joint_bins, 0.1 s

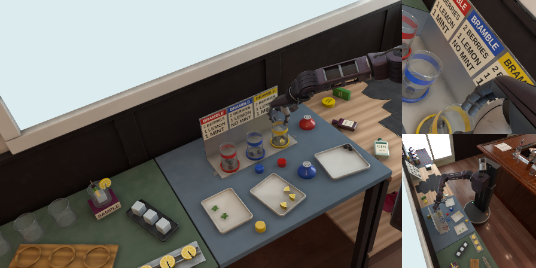R joints 88 42 -102 85 -117 48 -133, 616 -173 105, 0 0 -100, 99 15 0, 29, tips 12 18 105, 20 60 106, 6 60 105, -9 34 55, -18 33 50. Torso joints 552. Base. Camera -58 633 966, 63 -44 -64, -66 -74 -14

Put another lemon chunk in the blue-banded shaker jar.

132 129 129 132 130 132 127 94 128 128 128 128 128 128 128 128 128 128 128 128 128 128 128 128 128 128 128
